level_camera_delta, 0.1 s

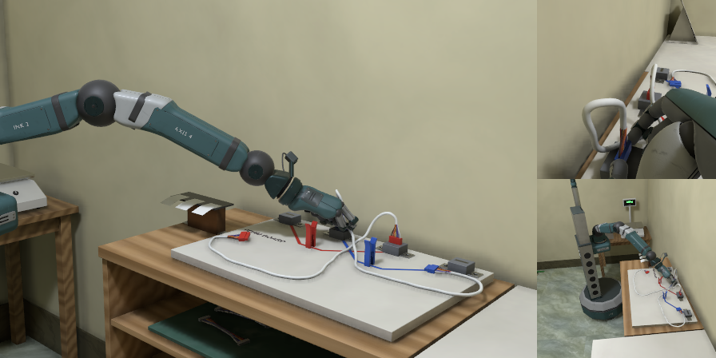R 171 462 1462, 48 75 46, 74 -6 -67, 13, tips 19 28 106, 17 66 108, 7 45 63. Base. Camera 505, 0 24 97, 100 -2 0

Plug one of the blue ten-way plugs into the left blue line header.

R499499500501500501487t500514494i503487493m500500500 B500500500
